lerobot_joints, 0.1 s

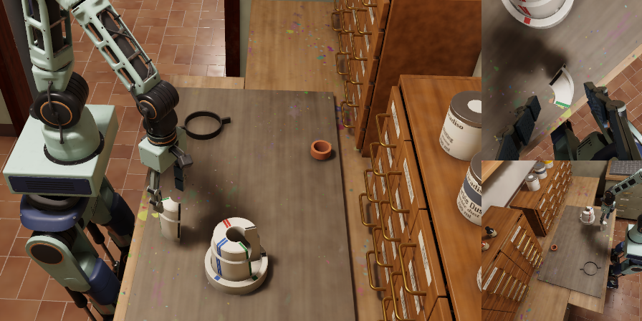R joints -1 1 -28 140 1 40 2, 287 -133 171, 0 0 -100, -50 -87 0, 72. Torso joints 426. Base. Camera 505 -1073 1204, -4 72 -70, 100 5 0
{"j1.pos": -0.8, "j2.pos": 1.2, "j3.pos": -28.4, "j4.pos": 139.5, "j5.pos": 0.9, "j6.pos": 39.6, "j7.pos": 1.7, "grip.pos": 52, "t1.pos": 425.6, "forward.pos": 0.0, "left.pos": 0.0, "turn_left.pos": 0.0}

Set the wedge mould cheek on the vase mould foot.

{"j1.pos": -0.5, "j2.pos": 2.4, "j3.pos": -28.4, "j4.pos": 139.6, "j5.pos": 1.9, "j6.pos": 38.6, "j7.pos": 0.6, "grip.pos": 52, "t1.pos": 425.5, "forward.pos": 0.0, "left.pos": 0.2, "turn_left.pos": 0.0}
